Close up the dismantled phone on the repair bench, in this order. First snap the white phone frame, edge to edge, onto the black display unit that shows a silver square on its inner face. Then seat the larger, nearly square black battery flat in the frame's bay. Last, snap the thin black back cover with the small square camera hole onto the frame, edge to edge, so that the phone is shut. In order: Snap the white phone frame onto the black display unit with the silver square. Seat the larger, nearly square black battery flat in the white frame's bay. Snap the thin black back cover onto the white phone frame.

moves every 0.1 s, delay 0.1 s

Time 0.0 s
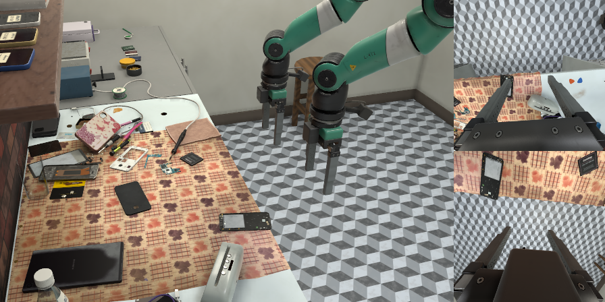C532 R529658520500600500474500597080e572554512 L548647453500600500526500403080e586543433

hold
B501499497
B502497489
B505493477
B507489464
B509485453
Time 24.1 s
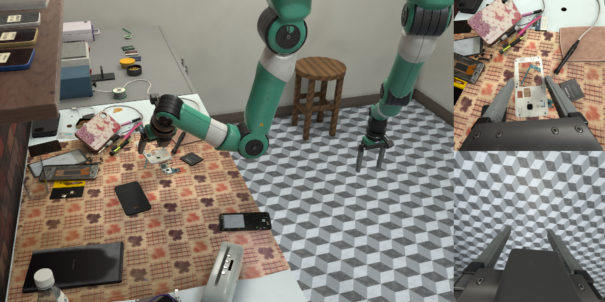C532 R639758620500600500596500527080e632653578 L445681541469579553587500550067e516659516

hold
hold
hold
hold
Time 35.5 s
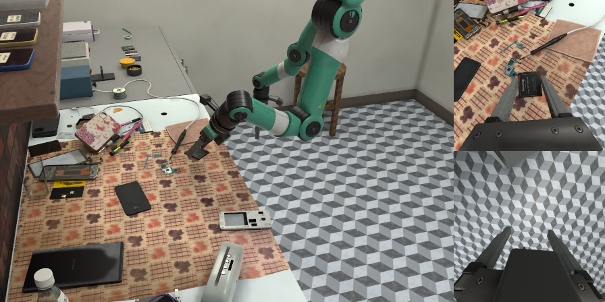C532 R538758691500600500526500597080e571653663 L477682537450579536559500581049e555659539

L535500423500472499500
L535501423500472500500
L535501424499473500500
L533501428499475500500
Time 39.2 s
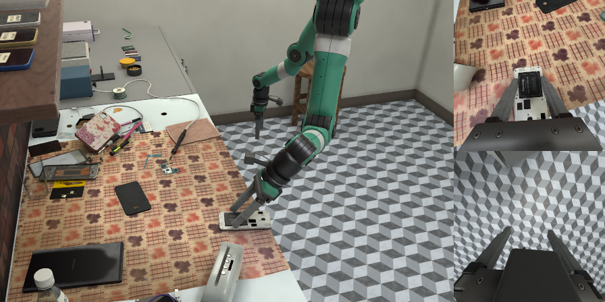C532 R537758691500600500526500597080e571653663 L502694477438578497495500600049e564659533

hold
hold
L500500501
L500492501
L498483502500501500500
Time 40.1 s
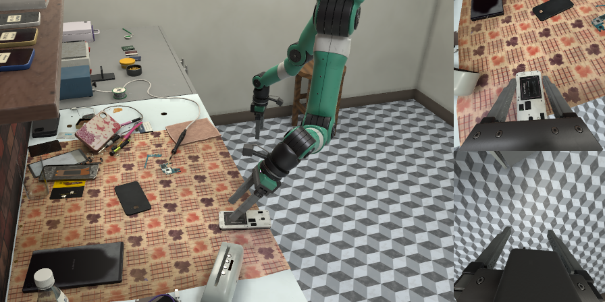C532 R538758691500600500526500597080e571653663 L500688479438578499500501600061e562658530

L452486533500536499500
L450492535500538499500
L452497534501537500500
L454498533501535500500
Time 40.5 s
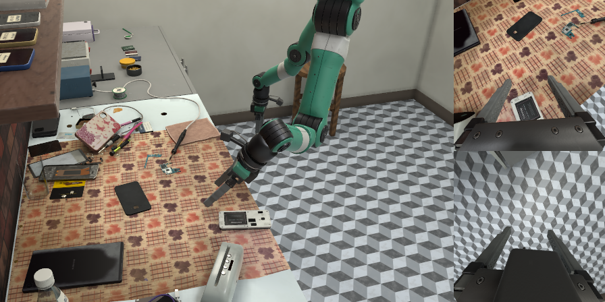C532 R538758691500600500526500597080e571653663 L487682488442579520535501594079e553654521

L457499530501531500500
L460499528500527500500
L465499524500522501500
L472500519500517501500
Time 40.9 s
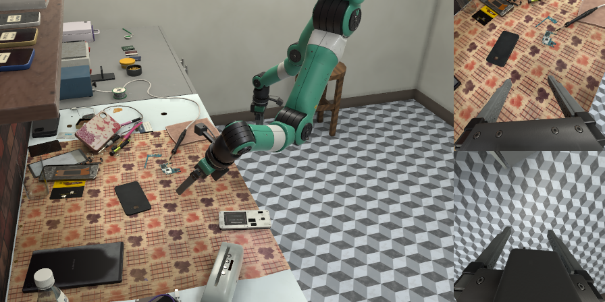C532 R538758691500600500526500597080e571653663 L473682498454579540566500576079e541647515

L482500512
L490500506500505500500
hold
hold
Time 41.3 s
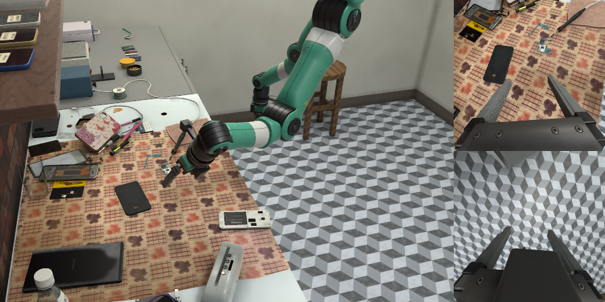C532 R537758691500600500526500597080e571653663 L466681503460579547576500565079e534643513

hold
hold
B500504496
B499516483
B499532466
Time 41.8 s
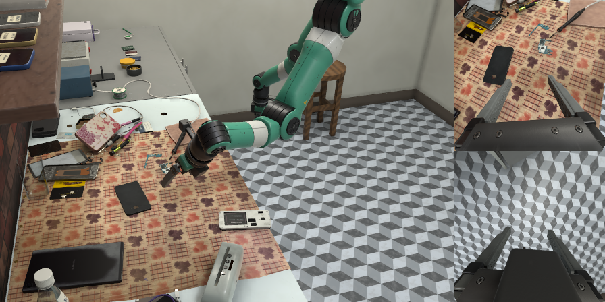C532 R538758691500600500526500597080e571653663 L465682504460579547577500564079e533642513

B500546450
B501555441
B501557439
B500552444
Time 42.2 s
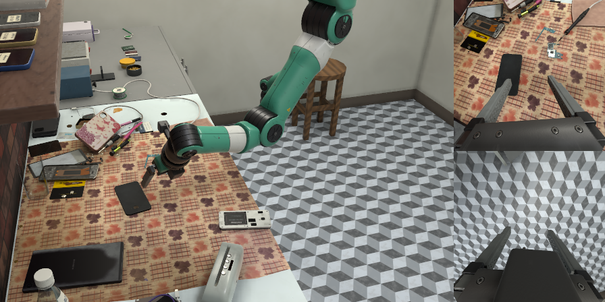C532 R546758680500600500538500592080e575653648 L450682503466579551584500554079e519643504

B500541456
B500525472
hold
hold
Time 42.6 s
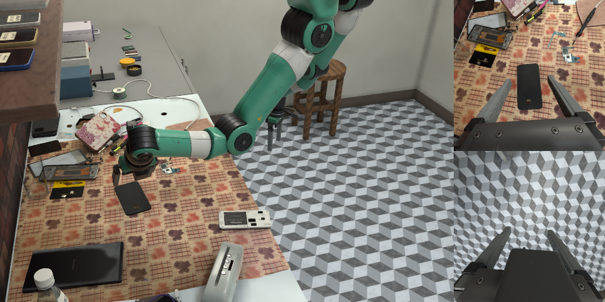C532 R552758666500600500550500587080e577653632 L434681503473579555590500543079e503642496

hold
hold
hold
hold
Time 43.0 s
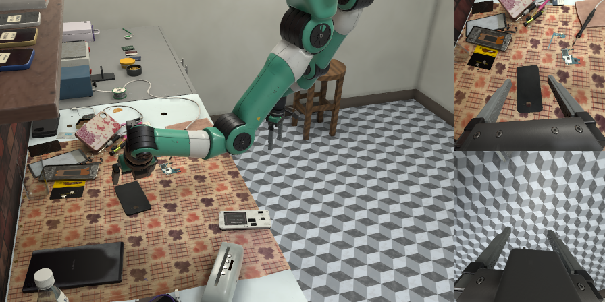C532 R552758667500600500550500587080e577653632 L434681505473579555590500543079e503643496

hold
L499510500
L497520499
L497529500
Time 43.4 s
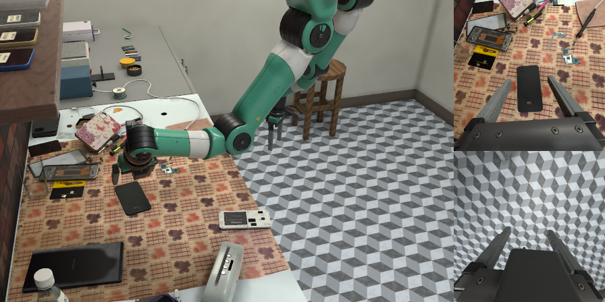C532 R552758667500600500550500587080e577653632 L434682504473579555590500543079e503643496

L496531500500501500500
L497528500
L498524499
L500518499
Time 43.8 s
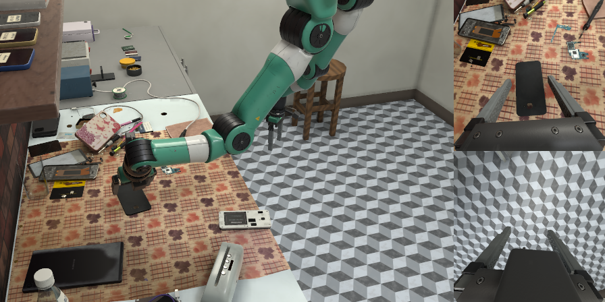C532 R552758667500600500550500587080e577653632 L433691504474579556591500542079e502642496

L500513499
hold
hold
L500501500
